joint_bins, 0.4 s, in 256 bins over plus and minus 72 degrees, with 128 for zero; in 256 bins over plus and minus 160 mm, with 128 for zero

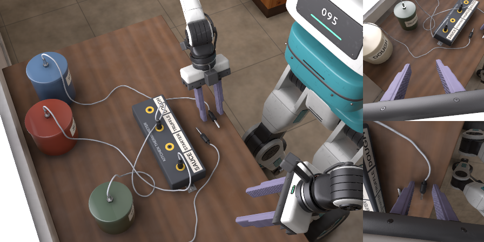R joints 75 56 -95 124 -102 61 166, 364 -129 19, 5 34 -94, -99 13 0, 42. L joints 108 65 -104 105 -71 56 -19, 523 213 204, 33 -48 -81, -82 -57 0, 60. Torso joints 342. Camera 849 465 1110, -30 -47 -83, -83 55 -1

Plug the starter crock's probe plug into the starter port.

127 128 128 128 127 128 129 85 128 128 128 128 128 128 128 120 128
